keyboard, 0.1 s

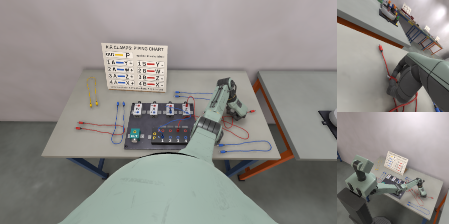R 410 804 508, -1 100 -1, 86 0 -51, 0, tips 23 42 129, 24 68 131, 8 54 76, -14 52 67. Base. Head 0 56. Camera 810, 0 83 56, 100 0 0

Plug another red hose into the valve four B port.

> f1 s1
